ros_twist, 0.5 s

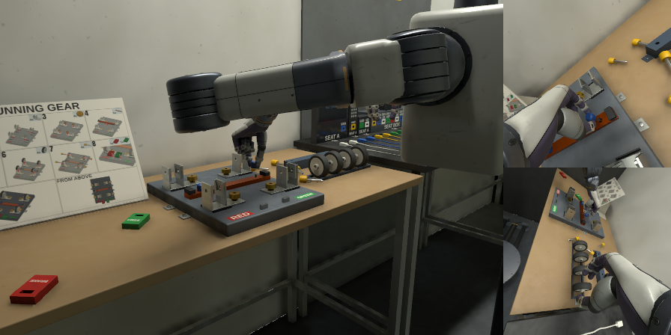R 370 -356 1000, 0 0 -100, 58 82 0, 40, tips 15 19 124, 24 74 126, 6 74 125, -10 40 66, -22 39 59. L 544 70 905, -1 0 -100, -99 14 1, 5, tips 16 -33 124, 15 -61 126, 6 -44 64, -10 -43 57, -21 -41 52. Base. Camera -167 830 1164, 66 -70 -25, -73 -68 -2

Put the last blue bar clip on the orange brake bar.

right_twist: {linear: {x: 0.000, y: 0.000, z: 0.000}, angular: {x: 0.00, y: 0.00, z: 0.00}}
right_gripper: {position: 0.040}
right_thumb: {thumb_x: 0.000, thumb_y: 0.000, thumb_z: 0.000}
right_index: {index_x: 0.000, index_y: 0.000, index_z: 0.000}
right_middle: {middle_x: 0.000, middle_y: 0.000, middle_z: 0.000}
right_ring: {ring_x: 0.000, ring_y: 0.000, ring_z: 0.000}
right_little: {little_x: 0.000, little_y: 0.000, little_z: 0.000}
left_twist: {linear: {x: 0.001, y: -0.007, z: -0.010}, angular: {x: 0.00, y: 0.00, z: 0.00}}
left_gripper: {position: 0.000}
left_thumb: {thumb_x: 0.000, thumb_y: 0.004, thumb_z: 0.001}
left_index: {index_x: -0.001, index_y: -0.004, index_z: 0.001}
left_middle: {middle_x: 0.000, middle_y: 0.000, middle_z: 0.000}
left_ring: {ring_x: 0.000, ring_y: 0.000, ring_z: 0.000}
left_little: {little_x: 0.000, little_y: 0.000, little_z: 0.000}
cmd_vel: {linear: {x: 0.000, y: 0.000}, angular: {z: 0.000}}
